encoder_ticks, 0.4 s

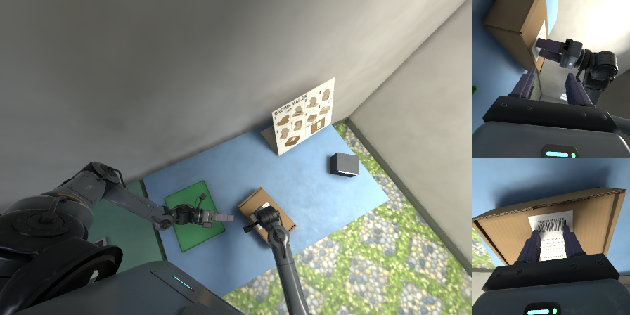R joints -4 10 -39 87 -13 -76 73, 305 -60 890, 3 -1 -100, 34 94 0, 44. L joints 18 43 -109 83 42 26 -53, 226 72 959, 42 -88 -21, 9 -19 98, 60. Torso joints 702. Base. Camera 209 28 1810, 32 18 -93, 49 -87 0
2000,2159,1605,3040,1896,1180,2874,44,2251,2533,804,2997,2531,2344,1441,60,702,0,0,2048

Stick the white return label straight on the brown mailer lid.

1991,2163,1603,3060,1898,1169,2875,44,2251,2533,803,2998,2531,2344,1440,60,702,0,0,2048
